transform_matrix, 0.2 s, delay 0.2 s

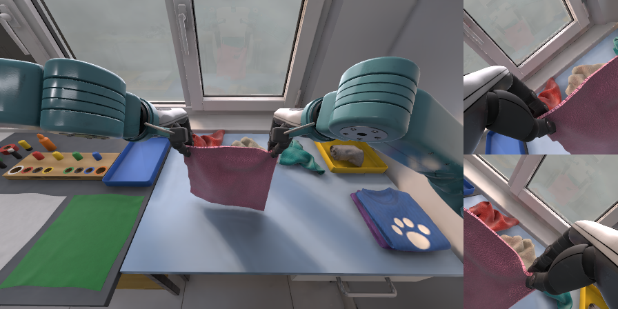R 513 -98 962, 13 14 -98, 99 8 14, 0, tips 15 38 125, 20 51 126, 4 50 126. L 513 103 963, 14 -14 -98, -99 8 -15, 0, tips 15 -38 125, 21 -51 126, 5 -48 126. Base. Head 0 43. Camera 218 0 1220, 73 0 -68, 0 -100 0
right matrix: -0.097 0.987 0.127 0.513 0.988 0.079 0.136 -0.098 0.124 0.139 -0.983 0.962; gripper: 0.000; thumb: 0.015 0.038 0.125; index: 0.020 0.051 0.126; middle: 0.004 0.050 0.126
left matrix: -0.096 -0.986 0.136 0.513 -0.987 0.077 -0.141 0.103 0.129 -0.148 -0.981 0.963; gripper: 0.000; thumb: 0.015 -0.038 0.125; index: 0.021 -0.051 0.126; middle: 0.005 -0.048 0.126
base: 0.000 0.000 0.000
head: 0.001 0.749

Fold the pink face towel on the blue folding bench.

right matrix: -0.082 0.995 0.064 0.457 0.991 0.075 0.112 -0.099 0.106 0.073 -0.992 0.951; thumb: 0.016 0.056 0.119; index: 0.020 0.039 0.121; middle: 0.005 0.044 0.122
left matrix: -0.082 -0.994 0.074 0.458 -0.990 0.073 -0.117 0.103 0.111 -0.083 -0.990 0.952; thumb: 0.017 -0.054 0.119; index: 0.020 -0.039 0.121; middle: 0.005 -0.042 0.123
